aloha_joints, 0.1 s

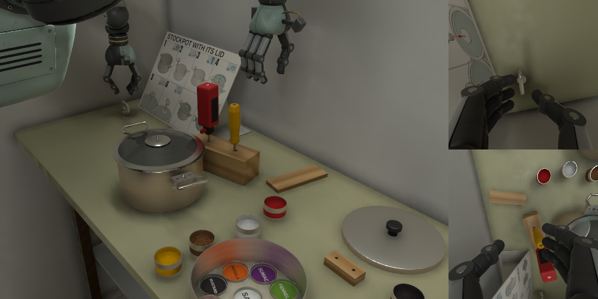R joints 110 16 -117 80 -73 22 -18, 603 -104 288, 0 0 -100, -99 15 0, 58, tips 0 -39 145, 23 37 146, 0 37 146, -23 37 146. L joints 83 45 -108 52 -69 9 74, 603 478 101, -1 1 -100, -90 44 2, 25, tips 0 22 145, 23 -21 147, 0 -21 147, -23 -21 147. Torso joints 891. Base. Camera -158 -659 588, 65 59 -47, 67 -74 0
[1.442, 0.780, -1.890, 0.910, -1.196, 0.162, 1.291, 0.20, 0.000, 0.022, 0.145, 0.023, -0.021, 0.147, 0.000, -0.021, 0.147, -0.023, -0.021, 0.147, 1.922, 0.276, -2.035, 1.399, -1.269, 0.390, -0.321, 0.46, 0.000, -0.039, 0.145, 0.023, 0.037, 0.146, 0.000, 0.037, 0.146, -0.023, 0.037, 0.146, 0.891, 0.000, 0.000, 0.000]

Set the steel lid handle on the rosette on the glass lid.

[1.416, 0.757, -1.875, 0.835, -1.191, 0.170, 1.349, 0.21, 0.000, 0.022, 0.145, 0.023, -0.021, 0.147, 0.000, -0.021, 0.146, -0.023, -0.021, 0.147, 1.922, 0.277, -2.035, 1.400, -1.269, 0.390, -0.321, 0.46, 0.000, -0.039, 0.145, 0.023, 0.038, 0.146, 0.000, 0.037, 0.146, -0.023, 0.038, 0.146, 0.892, 0.000, 0.000, 0.000]
